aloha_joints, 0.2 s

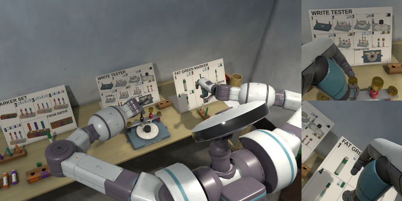R joints 103 77 -87 124 22 -54 71, 731 -372 238, 44 -10 -89, 90 0 44, 25, tips 21 26 153, 22 90 155, 9 54 93. L joints 111 44 -96 111 46 -53 103, 775 23 195, 9 -49 -87, -98 -17 0, 7, tips 22 -39 153, 24 -78 155, 9 -55 82. Torso joints 460. Base. Camera -268 465 1309, 66 -32 -67, -43 -90 1
[1.941, 0.769, -1.673, 1.930, 0.794, -0.924, 1.795, 0.06, 0.022, -0.039, 0.153, 0.024, -0.078, 0.155, 0.009, -0.055, 0.082, 1.804, 1.344, -1.523, 2.168, 0.379, -0.949, 1.245, 0.21, 0.021, 0.026, 0.153, 0.022, 0.090, 0.155, 0.009, 0.054, 0.093, 0.460, 0.000, 0.000, 0.000]

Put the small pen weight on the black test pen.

[1.930, 0.768, -1.673, 1.928, 0.783, -0.920, 1.798, 0.00, 0.022, -0.044, 0.152, 0.024, -0.072, 0.153, 0.009, -0.055, 0.082, 1.804, 1.344, -1.523, 2.168, 0.379, -0.949, 1.245, 0.22, 0.021, 0.026, 0.153, 0.022, 0.090, 0.155, 0.008, 0.055, 0.092, 0.460, 0.000, 0.000, 0.000]
